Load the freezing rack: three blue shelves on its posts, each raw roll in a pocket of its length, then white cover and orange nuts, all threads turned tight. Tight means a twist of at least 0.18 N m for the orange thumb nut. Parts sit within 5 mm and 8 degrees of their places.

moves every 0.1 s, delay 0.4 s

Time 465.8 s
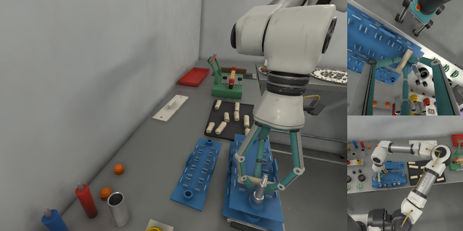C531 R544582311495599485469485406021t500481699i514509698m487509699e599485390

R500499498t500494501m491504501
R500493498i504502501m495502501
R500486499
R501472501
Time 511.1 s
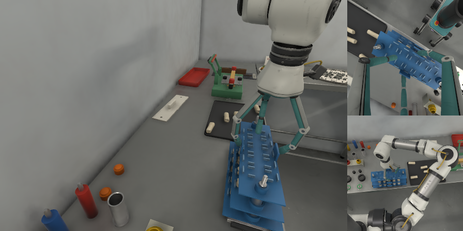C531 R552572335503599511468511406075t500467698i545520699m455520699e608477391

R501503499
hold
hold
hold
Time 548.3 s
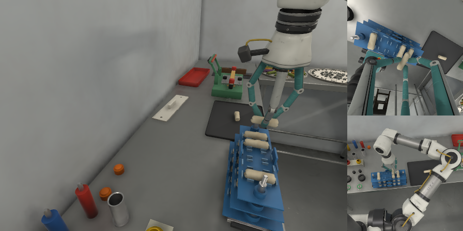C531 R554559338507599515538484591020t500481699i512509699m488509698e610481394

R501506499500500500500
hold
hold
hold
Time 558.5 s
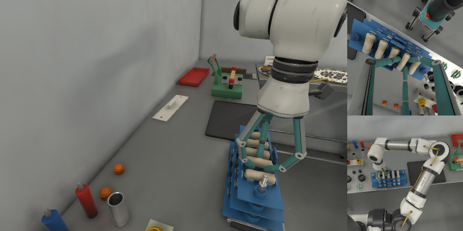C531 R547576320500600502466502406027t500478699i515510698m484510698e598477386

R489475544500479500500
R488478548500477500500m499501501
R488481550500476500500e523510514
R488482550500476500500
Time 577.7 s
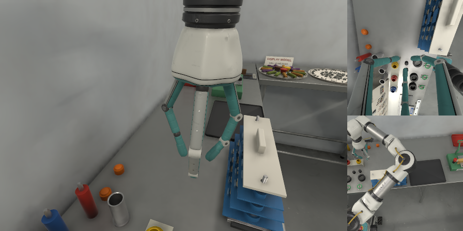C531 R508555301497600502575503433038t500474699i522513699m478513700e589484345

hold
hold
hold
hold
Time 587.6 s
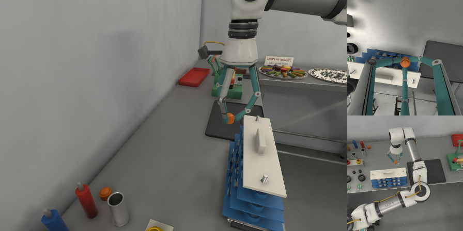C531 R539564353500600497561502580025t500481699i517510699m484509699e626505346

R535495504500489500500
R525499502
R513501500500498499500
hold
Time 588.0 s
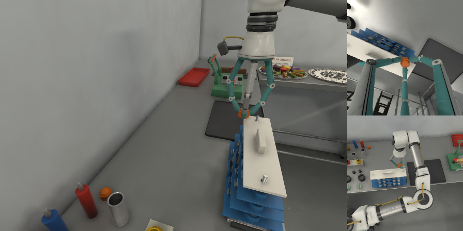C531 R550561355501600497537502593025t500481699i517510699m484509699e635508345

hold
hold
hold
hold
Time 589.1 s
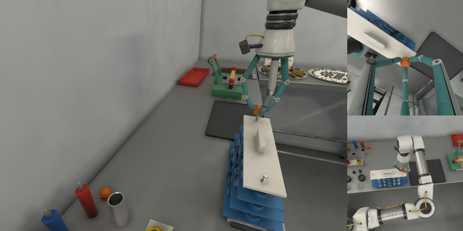C531 R560561356502600497527502596025t500481699i517509698m485509699e643512344

R501501500
R502503500
R501504499
R501504499
R501504498i490496497m509494497
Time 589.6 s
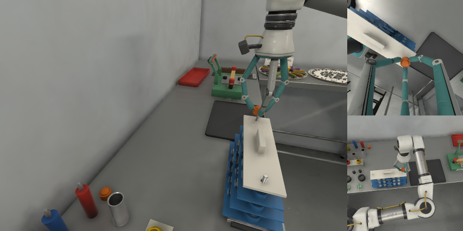C531 R559561356502600497527502596025t500481699i517509698m485509699e642512344

R501504499
R501505498
R500505499
R500507499t500508498i489494497m511493496
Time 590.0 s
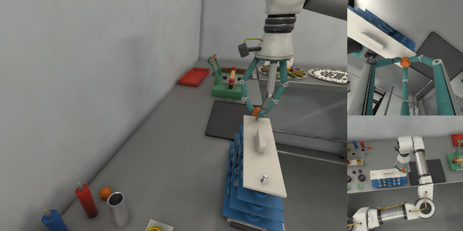C531 R560563357502600497527502596025t500481699i517509698m485509699e643513344

R500505499t500506499i491495498m510494497
R500504499
R500503499t500507498m510495497
hold
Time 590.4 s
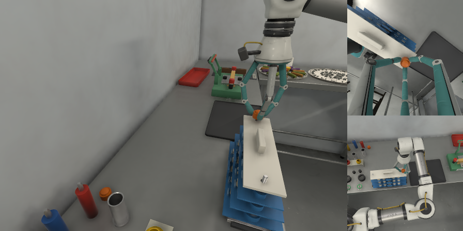C531 R560565357502600497527502596025t500481699i517510698m484508699e643513344

Rt500509497i491494497m512495496
R500501499t500510497i489493496m514494495
Rt500511497i488492496m516493495
hold
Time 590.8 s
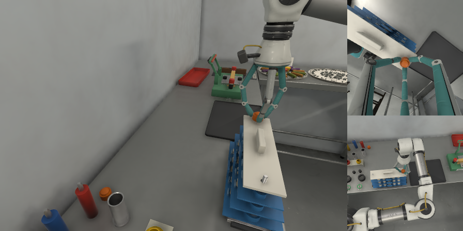C531 R560566357502600497527502596025t500481699i516510698m483508699e644513344

R500501499500504500500t500513496i485490494m519491493
R500501499501522500500t500519493i478486490m526486489
R500501499501543499500t500520493i477485490m527486488
R500500499501560499500
R500500499501567498500i476486490m526485489
R500500499501569498500
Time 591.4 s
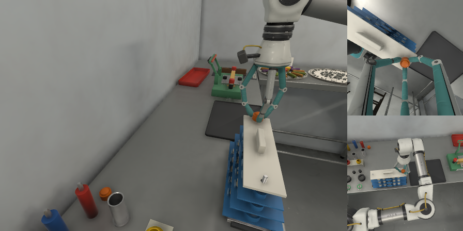C531 R560567357502600497529502596024t500481698i516509698m484508699e644513344

R500500499501570498500
R500500499502570498500
R500500499502570498500
R500500499502569498500
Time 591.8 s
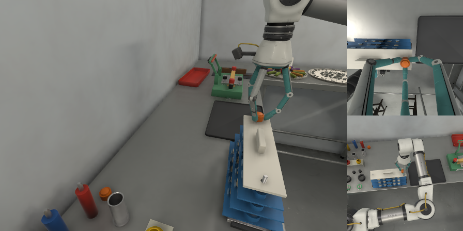C531 R560567357502600497581500559023t500482698i516509698m485509699e644514343

R500500500501569498500
R501500500501570498500
R501500500501570498500
R501500499501570498500t500518494i475485489m526483488
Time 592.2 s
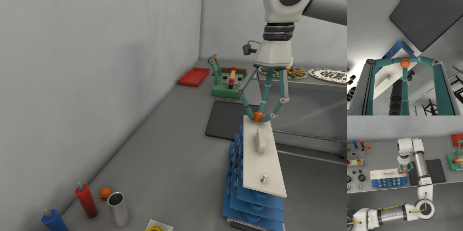C531 R560567356502600497599498484023t500482698i516509698m485509699e644514343

R501500499501570498500
R501500499501570498500
R501500499501570498500
R501500499501570498500
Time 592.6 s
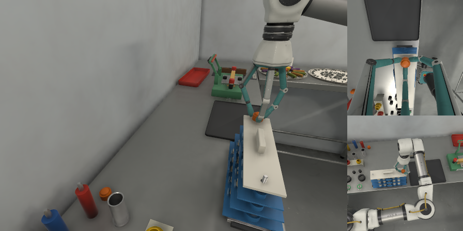C531 R559567357502600497558497418023t500483698i516509698m485509699e644514343

R501500499501569498500
R501500499501569498500
R501500499501570497500
R500500499501570497500
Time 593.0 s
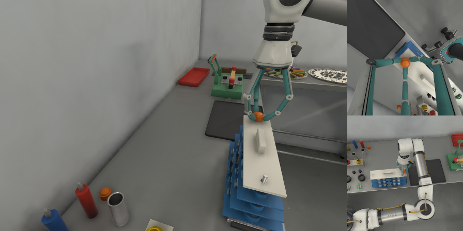C531 R559567357501600497482498402023t500482698i516509698m485509698e644514343

R500500498501567498500t500514496i480490492m518487492e500498500
R500500498501551499500t500505499i493497498m506496498
R501500498501531500500t500500499i500501500m499500500
R501501498501510501500t500499499i501501500m499501500
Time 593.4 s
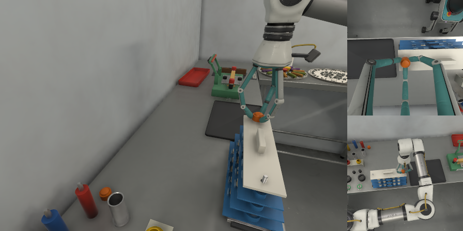C531 R560567357501600498417500444023t500482698i517509698m485509698e644514343

R500502498502493502500t500499500i501501500m499501500
R501501498502471502500t500498500i501501500m498501500
R501500498502451501500t500498500i502501500m498501500
R500499498501437500500t500498500i502501500m498501500
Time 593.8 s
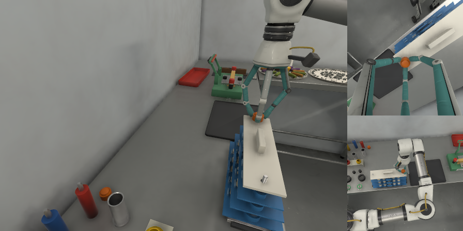C531 R560567357501600498400501495026t500480698i518509699m484510698e644514343

R500498498501432500500t500499500
R500498498500430500500t500498501i501501501m497501501
R501498498500430500500t500498501i501501501m497501501
R501498499500430500500t500498501i501501500
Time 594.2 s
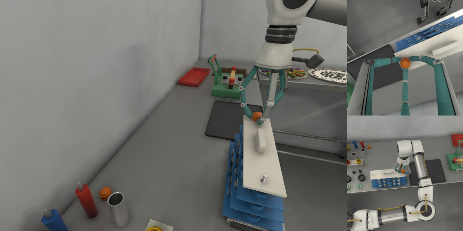C531 R560568357500600500408500461031t500478698i520511699m482511698e646514343

R500499499501430500500i501501500m498501500
R500499499501429500500t500499501
R500499498501429500500
R501499498500429500500
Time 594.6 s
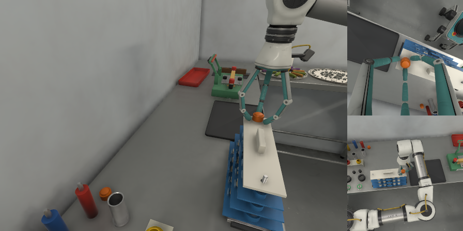C531 R560568357500600500463500407036t500476699i522512700m479512699e646514343

R500498498500430500500
R501498499500430500500
R500498499500430500500
R500498499501429500500
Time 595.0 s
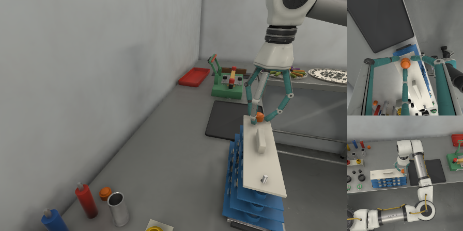C531 R559568357500600500542500409039t500474700i522513699m478513699e646514343

R500499498501429500500
R501499498501430500500
R501499498500430500500
R501499498500430500500
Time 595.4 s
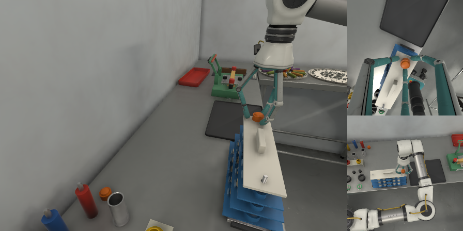C531 R559568357500600500598500478039t500474700i522513699m478513699e645514343

R500498499500429500500
R500498499500429500500
R501498499500430500500
R500499498500430500500
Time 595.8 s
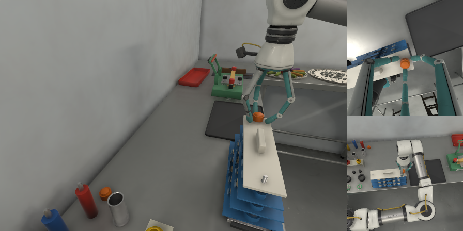C531 R560568357500600500589500547039t500474700i522513699m478513699e646514343

R501499498500430500500
R500499498501429500500
R500498499501429500500t500504500i498499500m502499500
R500498499501430500500t500506500i496498500m504498500
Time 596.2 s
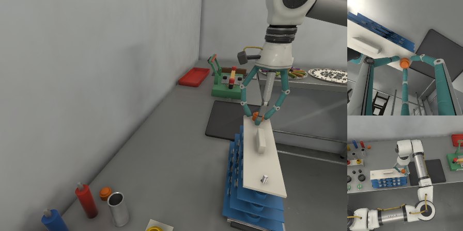C531 R559568357500600500527500596039t500474700i522513699m478513699e646515343

R501499499500434500500t500506500i496498500
R501499498500452500500t500504499i496498500m504498500
Rt500501499i496498500m504498500
R500499499t500506498i494497498m505497498
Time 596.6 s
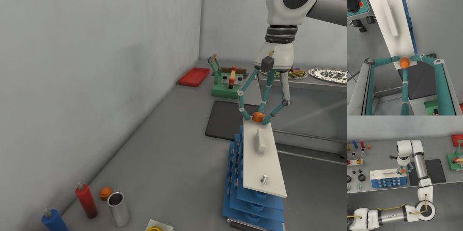C531 R559568357500600500449499586036t500477700i521512699m479512699e646515343

Rt500514495i485491494m514491494
Rt500522492i476485489m523486490
Rt500523492i475485489m524486490
R500498499500512500500
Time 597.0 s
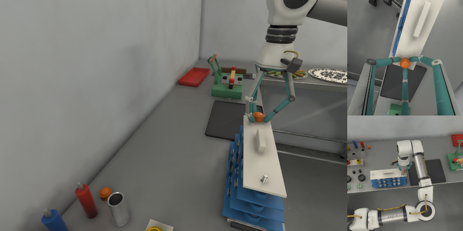C531 R560568357499600500413499549027t500480699i517510699m483510699e646515343

R500498499500533500500
R500498499500554500500
R500498499500566500500
R500497499500570500500
R500498499500570500500
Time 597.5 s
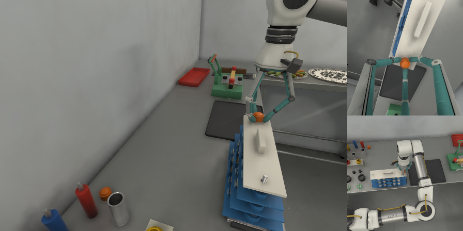C531 R560568357500600500414500551023t500482698i516509699m485509698e646515343

R500498499500571500500
R500497499500571500500
R500497499500571501500
R500498499500571501500
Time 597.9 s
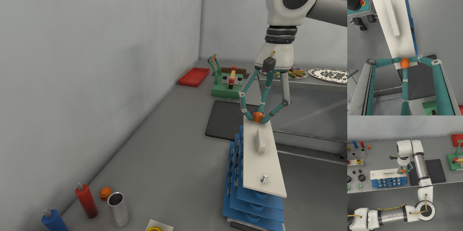C531 R560568357500600500464500593023t500482698i516509699m485509698e646515343

R500497499500571500500
R500497499500571500500
R500497499500570500500
R500497499500570500500
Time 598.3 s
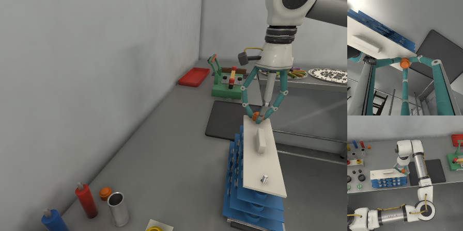C531 R560568357500600500543500590023t500482698i515509698m485509698e646515343

R500497499500571500500
R500497499500571500500t500521493i476484489m524485489
R500497499500571500500
R500497499500571500500
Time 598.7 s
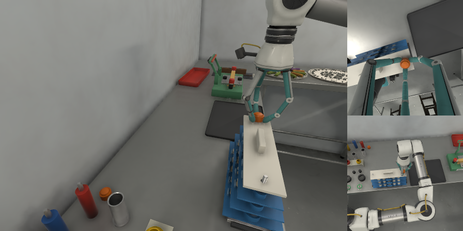C531 R560568357500600500598500522023t500482698i515510699m485510698e646515343

R500497499500571500500
R500497499500571500500
R500497499500570500500
R500497499500570500500
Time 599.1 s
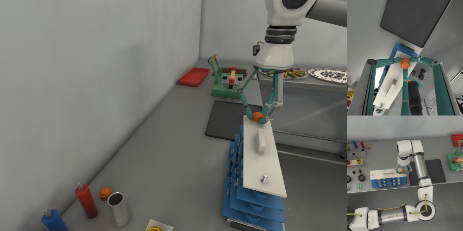C531 R560568357500600500588500453023t500483698i515510699m485510698e646515343

R500497499500571500500
R500497499500571500500t500520493m523483489
R500497498500571500500
R500497498500571500500
